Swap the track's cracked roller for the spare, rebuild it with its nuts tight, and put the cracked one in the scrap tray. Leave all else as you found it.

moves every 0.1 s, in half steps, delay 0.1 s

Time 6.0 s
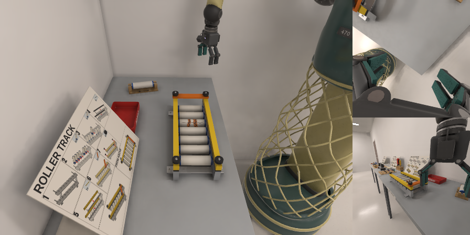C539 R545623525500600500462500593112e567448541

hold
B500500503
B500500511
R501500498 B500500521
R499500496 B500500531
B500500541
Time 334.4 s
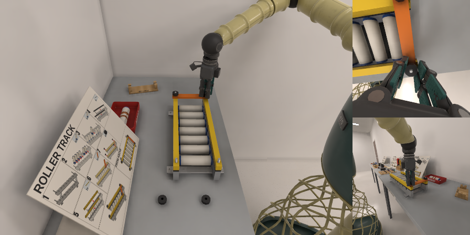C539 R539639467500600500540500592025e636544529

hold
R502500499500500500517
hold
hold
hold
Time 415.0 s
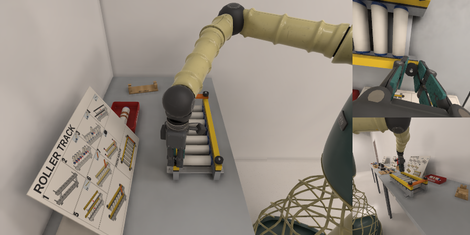C539 R505641368500600500476500403025e556560475

R500498500498598501500
R500498500498598501500e503504505
R500498500499600502500e501506502
R500498500499600502500
R500498500499600502500e501502502
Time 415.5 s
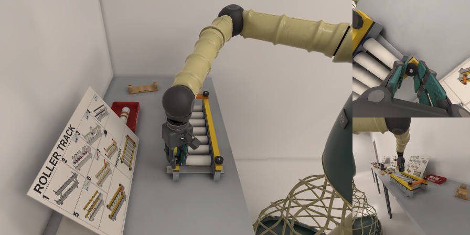C539 R505641368500600501408500462025e556561475

R500498500499600502500e503506505
R500498500499598502500e503504505
R500498500499598502500e503502505
R500498500499600502500e501504502
R500498500499600502500
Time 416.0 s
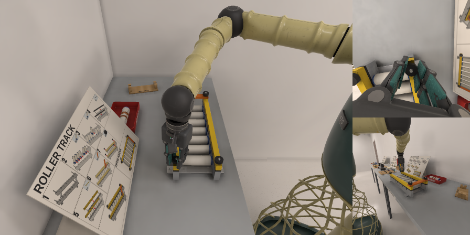C539 R505641368501600501415500552025e556562475

R500498500499600502500e501502502
R500498500499600502500e501508502
R500498500499600502500
R500498500499602502500e501502502
R500498500500602500500
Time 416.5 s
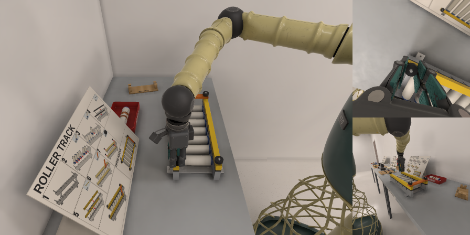C539 R505641368501600500491500600025e556562475

R500498500500602500500e499504502
R500498500500600500500e501508502
R500498500498580499500
R500498500500552500500
R500498500500528500500
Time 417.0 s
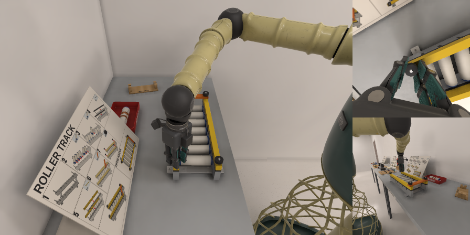C539 R505642368501600500565500576025e556564475

hold
R500498500500508500500
hold
hold
hold
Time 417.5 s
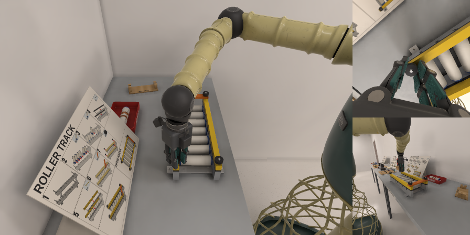C539 R505642368501600500576499564025e556563475

R500498500500504500517
hold
hold
hold
hold
hold
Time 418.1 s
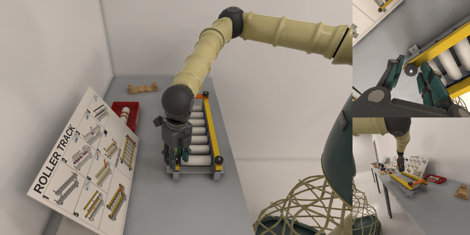C539 R505641368501600500577499563042e556563475

R501480498e503498505
R501456498
R500438500e503470503
R500430500e505466505
R502422499e505458504
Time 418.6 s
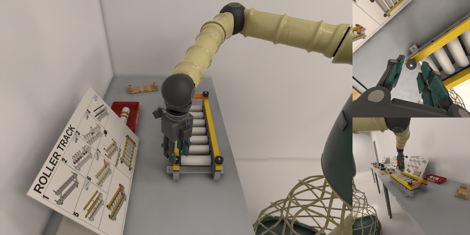C539 R505633368500600500578500563042e557559476

R501420498e504456501
R502430499e504466501
R498438499e504466501
R501456498e502474499
R501466498500500500500e502480499
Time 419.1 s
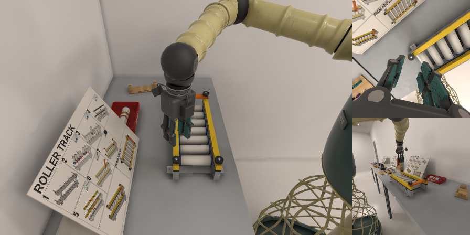C539 R505613368500600500578500563042e558549477

R500480500
R500494500
hold
hold
hold
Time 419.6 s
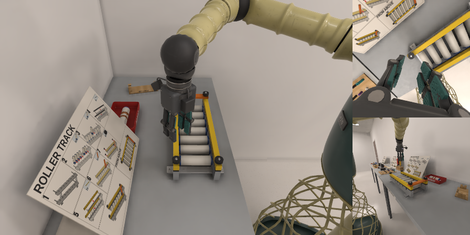C539 R505609368500600500578500563042e558546476

hold
hold
hold
hold
hold
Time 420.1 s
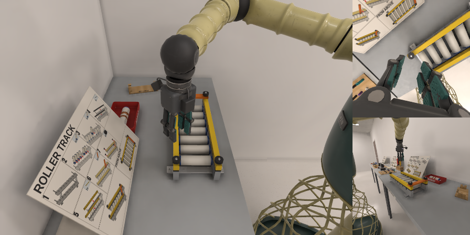C539 R505609368500600500578500563042e558546476

done
